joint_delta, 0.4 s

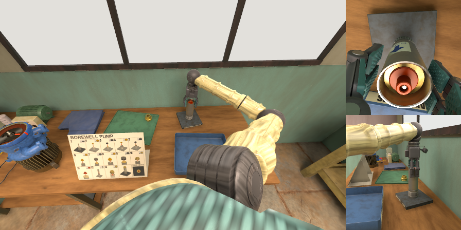R joints 142 117 44 103 70 97 55, 432 -785 175, 0 0 -100, -87 -49 0, 68. Torso joints 727. Base. Head -55 45. Camera 96 -76 847, 40 -57 -72, -82 -57 0

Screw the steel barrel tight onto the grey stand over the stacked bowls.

R447478522504525469038500 B500500500 E500500
